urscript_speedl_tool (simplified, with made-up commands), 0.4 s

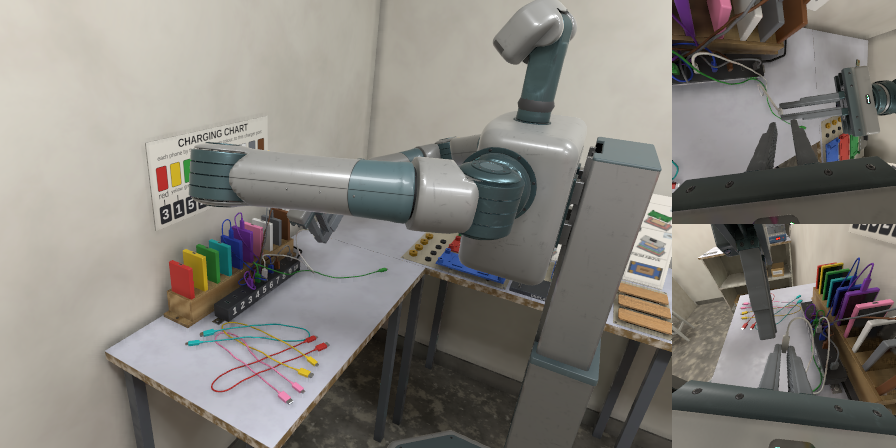R -8 584 1194, -41 57 -71, -74 25 62, 12. L -6 551 1156, 29 82 49, 41 -57 72, 26. Base. Camera 733, 2 41 91, 100 -6 0

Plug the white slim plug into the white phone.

right: speedl(in_tool([0.000, 0.000, 0.000, 0.00, 0.00, 0.00]), a=5)
right: rq_move(255)
left: speedl(in_tool([0.025, -0.005, 0.015, 0.00, 0.00, 0.00]), a=5)
left: rq_move(203)
set_base([0.000, 0.000, 0.000])
